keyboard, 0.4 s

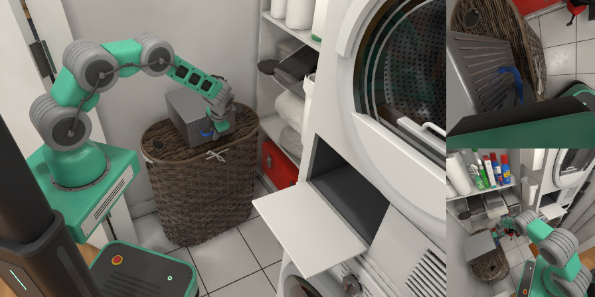R -56 910 1129, -13 93 34, 45 36 -82, 11. Camera 1618, -2 66 75, 100 2 0

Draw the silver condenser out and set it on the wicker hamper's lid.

> i1 j2 x11
